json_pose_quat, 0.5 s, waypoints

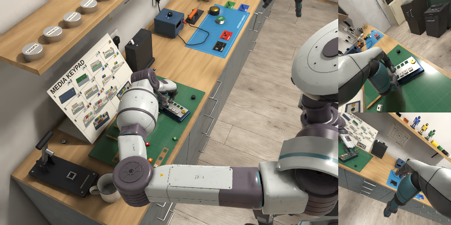R 327 -562 405, 0 0 -100, 100 -9 0, 119, tips 21 -14 152, 30 130 154, 6 130 155. L 663 -139 55, 0 0 -100, 24 97 0, 1, tips 24 -41 134, 27 -71 136, 9 -55 81. Camera 262 696 1097, 27 -58 -77, -90 -43 1
{"right": {"position": [0.327, -0.562, 0.405], "rotation": [0.000, 0.739, 0.674, 0.001], "gripper": 0.119, "thumb": [0.021, -0.014, 0.152], "index": [0.030, 0.130, 0.154], "middle": [0.006, 0.130, 0.155]}, "left": {"position": [0.663, -0.139, 0.055], "rotation": [0.002, 0.121, 0.993, -0.001], "gripper": 0.001, "thumb": [0.024, -0.041, 0.134], "index": [0.027, -0.071, 0.136], "middle": [0.009, -0.055, 0.081]}}

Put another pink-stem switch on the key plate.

{"right": {"position": [0.327, -0.561, 0.405]}, "left": {"position": [0.663, -0.138, 0.039], "rotation": [0.002, 0.103, 0.995, -0.001], "gripper": 0.000, "thumb": [0.024, -0.046, 0.132], "index": [0.028, -0.068, 0.134]}}
